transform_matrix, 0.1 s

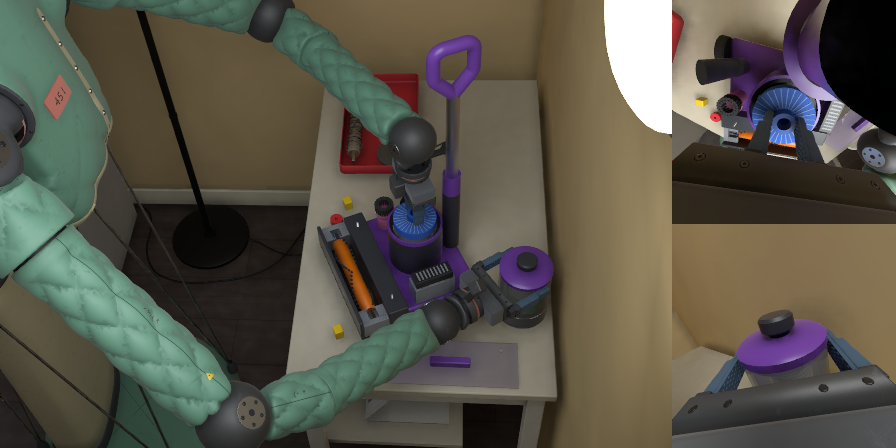R 930 -54 124, 86 50 1, 50 -86 -1, 100. L 719 66 181, 0 0 -100, 34 -94 0, 30. Base. Camera 691 -1118 1652, -7 62 -78, 100 1 -8
right matrix: -0.002 0.503 0.865 0.930 -0.010 -0.864 0.503 -0.054 1.000 -0.008 0.007 0.124; gripper: 0.100
left matrix: 0.941 0.339 -0.002 0.719 0.339 -0.941 -0.004 0.066 -0.003 0.003 -1.000 0.181; gripper: 0.030
base: 0.000 0.000 0.000

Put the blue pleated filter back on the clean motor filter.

right matrix: 0.008 0.502 0.865 0.929 -0.014 -0.865 0.502 -0.055 1.000 -0.016 0.000 0.121; gripper: 0.090
left matrix: 0.941 0.339 -0.002 0.719 0.339 -0.941 -0.003 0.067 -0.003 0.002 -1.000 0.175; gripper: 0.000
